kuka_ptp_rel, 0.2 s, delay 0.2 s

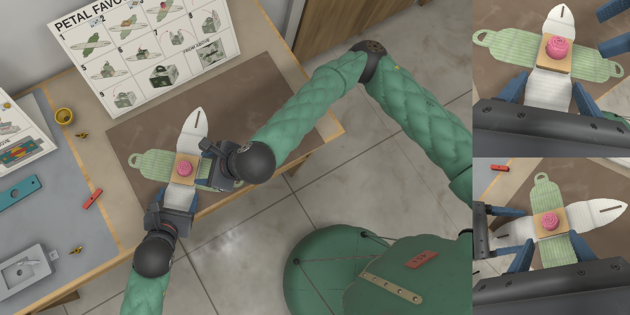R joints 74 15 -68 119 -128 93 56, 647 195 887, 47 36 -80, 60 -80 -1, 62. L joints 82 81 -87 131 -94 37 -1, 645 287 822, 48 -60 -64, -78 -63 0, 80. Torso joints 455. Camera 451 258 1781, 18 -16 -97, -65 -76 0

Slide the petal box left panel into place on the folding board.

R: PTP_REL {A1 3.00, A2 0.42, A3 -2.72, A4 1.35, A5 0.95, A6 3.24, A7 9.60}
L: PTP_REL {A1 -0.92, A2 -2.99, A3 1.40, A4 -5.26, A5 10.13, A6 3.56, A7 -13.60}
L: GRIP(70.6)
